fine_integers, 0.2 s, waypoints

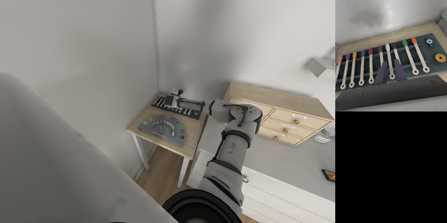R 811 346 859, 70 13 -70, 17 -98 -1, 20. Camera 237 47 1414, 59 41 -70, 57 -82 0
81135,34645,85891,-28217,-2439,-11825,2041

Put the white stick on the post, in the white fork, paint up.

81650,35128,84891,-28218,-2434,-11821,2041
